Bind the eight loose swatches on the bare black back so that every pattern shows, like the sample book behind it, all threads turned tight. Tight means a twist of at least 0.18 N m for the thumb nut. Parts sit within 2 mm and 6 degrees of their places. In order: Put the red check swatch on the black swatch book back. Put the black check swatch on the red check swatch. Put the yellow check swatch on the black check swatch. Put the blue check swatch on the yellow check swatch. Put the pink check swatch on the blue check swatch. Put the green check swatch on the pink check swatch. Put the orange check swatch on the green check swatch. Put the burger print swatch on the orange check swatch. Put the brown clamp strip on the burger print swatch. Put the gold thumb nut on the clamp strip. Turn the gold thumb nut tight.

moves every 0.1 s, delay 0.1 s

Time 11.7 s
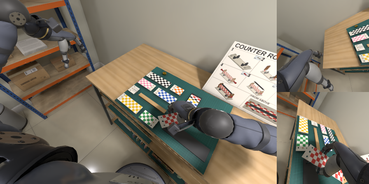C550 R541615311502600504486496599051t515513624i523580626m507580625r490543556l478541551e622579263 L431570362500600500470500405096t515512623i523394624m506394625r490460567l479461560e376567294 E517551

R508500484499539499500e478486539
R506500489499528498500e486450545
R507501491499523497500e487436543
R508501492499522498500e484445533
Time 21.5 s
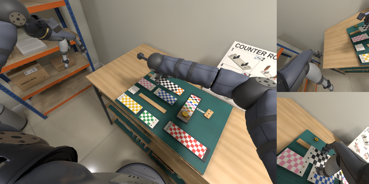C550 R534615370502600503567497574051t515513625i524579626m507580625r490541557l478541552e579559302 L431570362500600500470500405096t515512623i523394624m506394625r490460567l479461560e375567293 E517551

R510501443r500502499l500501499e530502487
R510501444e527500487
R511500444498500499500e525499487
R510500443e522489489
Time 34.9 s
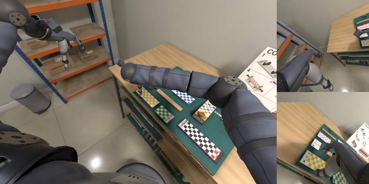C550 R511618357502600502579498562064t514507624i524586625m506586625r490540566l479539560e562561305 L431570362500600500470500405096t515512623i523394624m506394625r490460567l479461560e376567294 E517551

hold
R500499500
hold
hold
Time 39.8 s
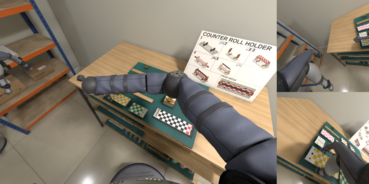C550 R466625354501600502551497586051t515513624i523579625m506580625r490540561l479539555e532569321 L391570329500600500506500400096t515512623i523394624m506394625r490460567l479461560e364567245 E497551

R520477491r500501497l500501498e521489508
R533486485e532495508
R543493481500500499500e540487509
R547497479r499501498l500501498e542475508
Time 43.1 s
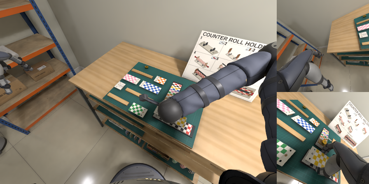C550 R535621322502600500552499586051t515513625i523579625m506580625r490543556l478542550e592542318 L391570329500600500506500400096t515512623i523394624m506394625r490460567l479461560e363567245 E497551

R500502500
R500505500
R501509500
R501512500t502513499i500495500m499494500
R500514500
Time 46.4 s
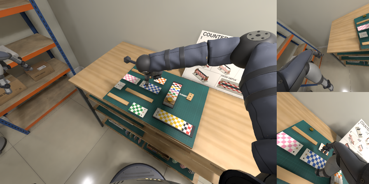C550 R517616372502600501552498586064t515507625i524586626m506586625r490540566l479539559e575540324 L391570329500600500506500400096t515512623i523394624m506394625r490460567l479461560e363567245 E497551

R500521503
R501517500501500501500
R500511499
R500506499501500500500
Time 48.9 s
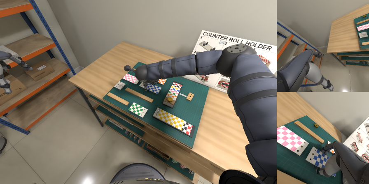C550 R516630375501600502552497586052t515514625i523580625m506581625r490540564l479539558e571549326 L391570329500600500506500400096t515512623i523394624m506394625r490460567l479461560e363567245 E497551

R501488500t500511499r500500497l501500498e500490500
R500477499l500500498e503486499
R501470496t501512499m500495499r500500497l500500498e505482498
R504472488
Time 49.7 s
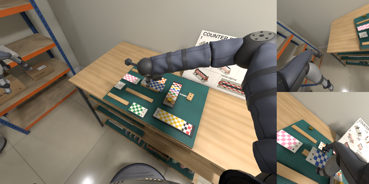C550 R519615365501600503552497586052t515513624i524579625m506580625r490541558l479540553e579539323 L391570329500600500506500400096t515512623i523394624m506394625r490460567l479461560e363567245 E497551

R517499448e518495493
R518500447e519497492
R518500447r500502499e515499493
R518500450499500499500e511501495
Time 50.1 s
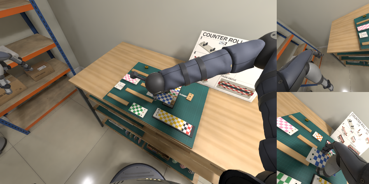C550 R527615344502600503551496586052t515513624i524579626m506580625r490541556l478541551e587537320 L391570329500600500506500400096t515512623i523394624m506394625r490460567l479461560e363567245 E497551

R516500455e507502497
R512504465
R507506478
R503507490
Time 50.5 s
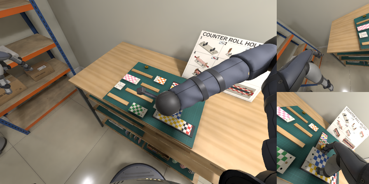C550 R533615325503600503551496586052t515513624i524579626m506580625r490543556l478541551e591538319 L391570329500600500506500400096t515512623i523394624m506394625r490460567l479461560e363567246 E497551

R501508497500500499500
R500506499
R500504500
R500502500
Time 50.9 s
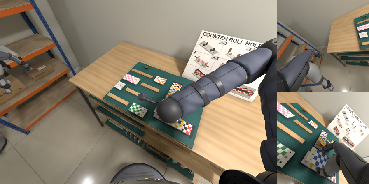C550 R534618322503600503551496586052t515513624i524579626m506580625r490543556l478541551e590540319 L391570329500600500506500400096t515512623i523394624m506394625r490460567l479461560e363567245 E497551

hold
hold
R500501500500500501500
R500502500500501501500
R500503500
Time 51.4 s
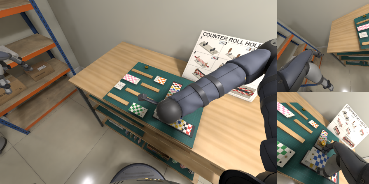C550 R534619322503600503551496586052t515513624i524579626m506580625r490543556l478541551e590541319 L391570329500600500506500400096t515512623i523394624m506394625r490460567l479461560e363567245 E497551

R500504500500501501500
R500505500
R501504500
hold
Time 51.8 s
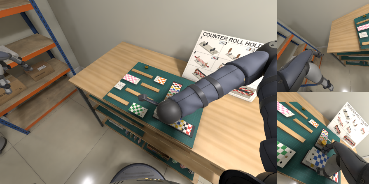C550 R534620322502600503553497585052t515513624i524579626m506580625r490543556l478541551e590542319 L391570329500600500506500400096t515512623i523394624m506394625r490460567l479461560e363567245 E497551

R500501500
hold
hold
hold
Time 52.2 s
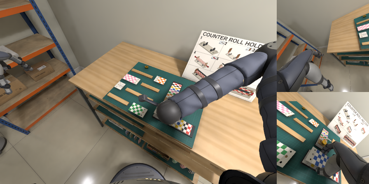C550 R534621322502600503553497585052t515513624i524579626m506580625r490543556l478541551e590543319 L391570329500600500506500400096t515512623i523394624m506394625r490460567l479461560e363567245 E497551

R500502500
R500504500
R500508500
R501512500
R501514500e496505502
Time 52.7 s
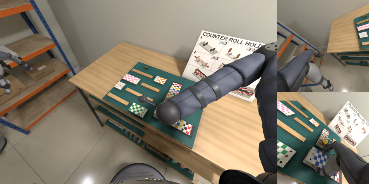C550 R534623322502600503553497585052t515513624i524579626m506580625r490543556l478541551e590544319 L391570329500600500506500400096t515512623i523394624m506394625r490460567l479461560e363567245 E497551

R500513500e494506502
R500509500
R500505500t501509499i500495499m500496499
R500503500t500503500i500498500m500499500
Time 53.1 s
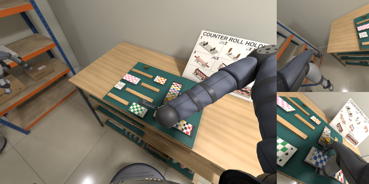C550 R534628322502600503553497585052t515513624i524579626m506580625r490543556l478541551e589547320 L391570329500600500506500400096t515512623i523394624m506394625r490460567l479461560e363567245 E497551

Rt500499500i500501500m500501500
Rt500498500i500503500m500502500
Rt500497500i500504500m500504500
Rt500497500i500504500m500504500
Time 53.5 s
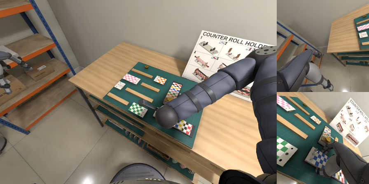C550 R534629322502600503553497585055t515511624i524581625m506581625r490543556l478541551e588547320 L391570329500600500506500400096t515512623i523394624m506394625r490460567l479461560e363567245 E497551

Rr500499501l500499501
Rt500499500m500501500r500499502l501498503
R500499500i500501500r500498506l500498505
R500494500r500499504
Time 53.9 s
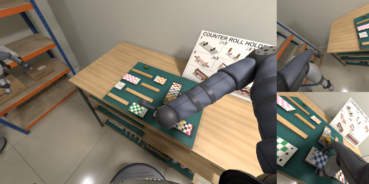C550 R534629322502600503553497585061t515509624i524584625m506585625r490542557l478540552e588547320 L391570329500600500506500400096t515512623i523394624m506394625r490460567l479461560e363567245 E497551

R500487500t500499500i500501500m500501500r500497504l500500502
R500478501r500498503l500501503
R498472504i500501500r500499503
R491474513m500501500r500500502e498480499
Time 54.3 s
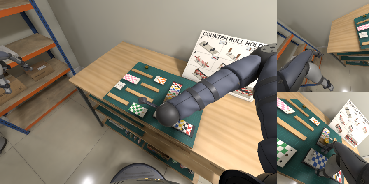C550 R534624323502600503553497585062t515508624i524585625m506585625r490539562l478539556e590544319 L391570329500600500506500400096t515512623i523394624m506394625r490460567l479461560e363567245 E497551

R484481524r500500502l501500501e491483502
R477490535r500500502e484490505
R472496543r500501501e479497508
R469498547r500501501l500499501e475500509
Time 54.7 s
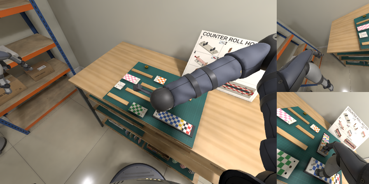C550 R528615332502600503553497585063t515508624i524586625m506586625r490539565l479540558e587537320 L391570329500600500506500400096t515512623i523394624m506394625r490460567l479461560e363567246 E497551

R470500547e474502509
R470500546500499500500e473502508
R469499547e470505508
R469500547e469506507
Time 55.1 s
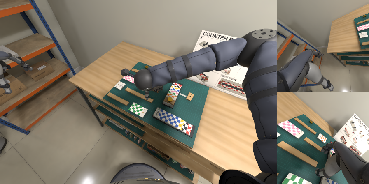C550 R515615352502600502552497585063t515508624i524586625m506586625r490540566l478539559e575538324 L391570329500600500506500400096t515512623i523394624m506394625r490460567l479461560e363567245 E497551

R470500547e466507506
R470500547e466508504
R470500546e462511503
R471501545501499501500e459513502
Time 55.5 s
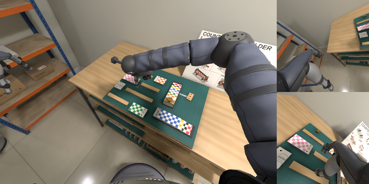C550 R502614372502600502552498585063t515508624i524586625m506586625r490540566l478539559e561541326 L391570329500600500506500400096t515512623i523394624m506394625r490460567l479461560e363567245 E497551

R473503542
R480509531
R487515520
R494520510e488525498
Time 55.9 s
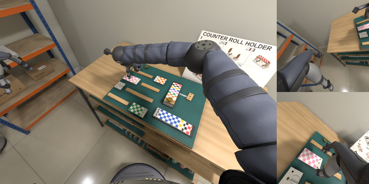C550 R491616388501600501551498586063t515508624i524586625m506586625r490540566l478539559e545547326 L391570329500600500506500400096t515512623i523394624m506394625r490460567l479461560e363567245 E497551

R499522503e496525499
R501518500e501521499
R501511500
R501506499
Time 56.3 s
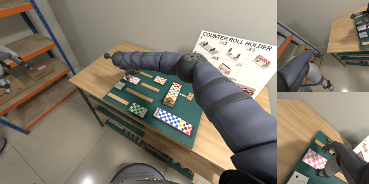C550 R489624391501600502551498586063t515508624i524586625m506586625r490540566l478539559e542556325 L391570329500600500506500400096t515512623i523394624m506394625r490460567l479461560e363567245 E497551

hold
hold
R500500500
hold
R500502500
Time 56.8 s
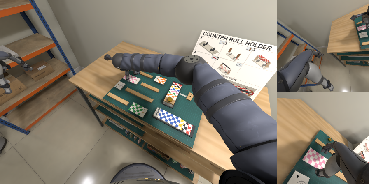C550 R489625391501600502551497586063t515508624i524586625m506586625r490540566l478539559e542558325 L391570329500600500506500400096t515512623i523394624m506394625r490460567l479461560e363567245 E497551

R500504500e500507499
R500508500e501512498
R500510499e500512498
R500509499e498510499
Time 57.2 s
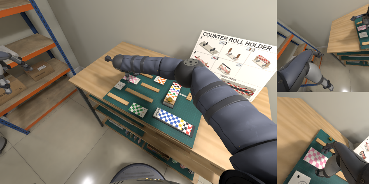C550 R489628391501600502551497586063t515508624i524586625m506586625r490540566l478539559e542560325 L391570329500600500506500400096t515512623i523394624m506394625r490460567l479461560e363567245 E497551

R500505500t500504500i500496500m500496500e499508499
R500503500t500505500i500495500m500495500
Rt500505500i500495500m500495500
Rt500505500i500495500m500495500
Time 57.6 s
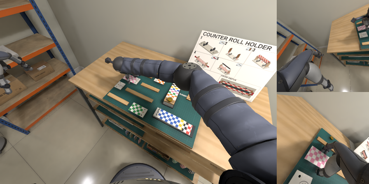C550 R489630391501600502551497586057t515511624i524582625m506582625r490540566l478539559e542564324 L391570329500600500506500400096t515512623i523394624m506394625r490460567l479461560e363567245 E497551

Ri500495500m500495500
Rt500501500i500499500m500499500
Rt500506500i500499500m500499500r500500499l501500499
Rt501511499i499497499m500497499r500500497l501500497
R500499500t501513499i499495500m500496499
R501495500t501513499i499494500m500494499r500500497
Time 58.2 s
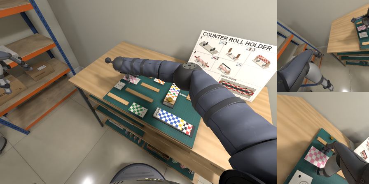C550 R489630391501600502551497586053t515512624i524580625m506580625r490540565l479539558e542564324 L391570329500600500506500400096t515512623i523394624m506394625r490460567l479461560e363567245 E497551

R501488500i500493500m500493499r500500497l501500498e504499501
R501478500l501501498e505497502
R501472498500498500500i500493499r500500497l500501498
R504472493500490500500r500500497l500500498
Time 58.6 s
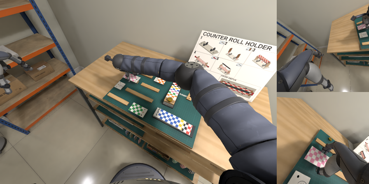C550 R489625391501600502551497586051t515513625i524580626m506580625r490540561l479539555e543563325 L391570329500600500506500400096t515512623i523394624m506394625r490460567l479461560e363567245 E497551

R509478485500480500500
R517486477500469500500m500494499r500501498l500501498
R522494469499460500500
R524498464499454500500e576492488
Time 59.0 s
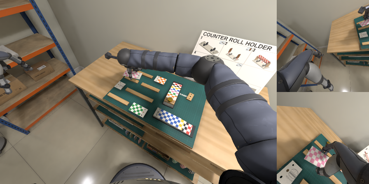C550 R493616385501600503526497596051t515513625i524579625m506579625r491540558l479540553e560558326 L391570329500600500506500400096t515512623i523394624m506394625r490460567l479461560e364567245 E497551

R524499462500451501500r499501499l500501499e572490482
R524500461499450501500
R524500461499450500500
R523500465500454500500r500501499
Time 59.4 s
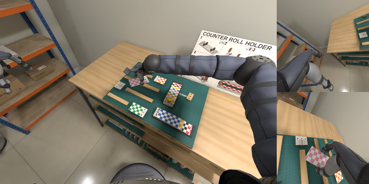C550 R503615370499600503458497591051t515513625i524579625m506579625r490541557l478541552e589555320 L391570329500600500506500400096t515512623i523394624m506394625r490460567l479461560e363567245 E497551

R520500470500459501500
R518500473499462501500
R518500473499463501500
R517500473499463501500
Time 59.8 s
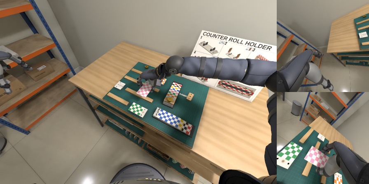C550 R512615356498600502413497550051t515513625i524579625m506579625r490542556l478542551e605553311 L391570329500600500506500400096t515512623i523394624m506394625r490460567l479461560e363567245 E497551

R519500471499460500500e511518489
R522500467499455500500
R524500464499451500500
R524500463499449501500
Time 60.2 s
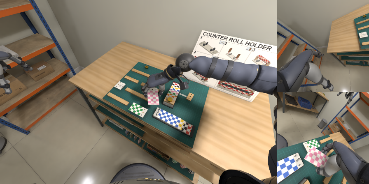C550 R520615343497600500400497493051t515513625i524579625m506579625r490542556l478542551e611558305 L391570329500600500506500400096t515512623i523394624m506394625r490460567l479461560e363567245 E497551

R523500464498451500500e495503504
R521501466498454500500e493501506
R517502472499462500500e493500506
R512505481499474500500
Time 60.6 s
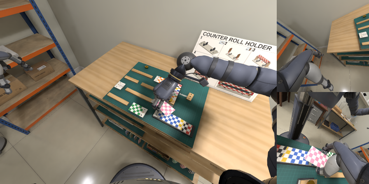C550 R530614328497600498429497430051t515513625i524579625m506579625r490542556l478542551e611560305 L391570329500600500506500400096t515512623i523394624m506394625r490460567l479461560e363567245 E497551

R507507490499486499500
R503508496
R501507499499499499500
R500505500
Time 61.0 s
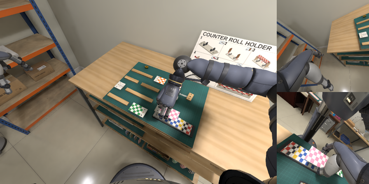C550 R533617322498600497449496414051t515513625i524579625m506579625r490542556l478542551e609561306 L391570329500600500506500400096t515512623i523394624m506394625r490460567l479461560e363567245 E497551

hold
hold
hold
R499501500
R499503500501500500500
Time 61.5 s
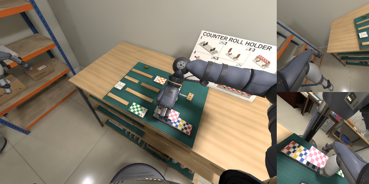C550 R533618322499600496449496414051t515513625i524579625m506579625r490542556l478542551e609562306 L391570329500600500506500400096t515512623i523394624m506394625r490460567l479461560e363567245 E497551

R500504500
R500504500501500499500
R500505500
R500504500501500500500
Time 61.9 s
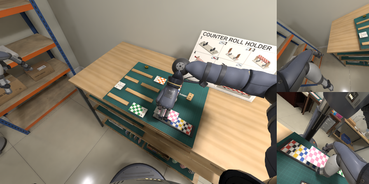C550 R533620322500600498448498414051t515513625i524579625m506579625r490542556l478542551e609562307 L391570329500600500506500400096t515512623i523394624m506394625r490460567l479461560e363567245 E497551

R501503500
hold
R500500500
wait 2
R500503500
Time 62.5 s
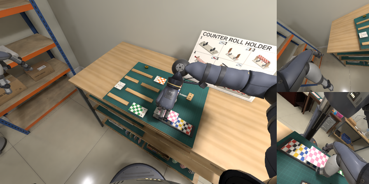C550 R533621323499600498448498414051t515513625i524579625m506579625r490542556l478542551e609563306 L391570329500600500506500400096t515512623i523394624m506394625r490460567l479461560e363567245 E497551

R500507500
R500512500
R500515500
R500513499
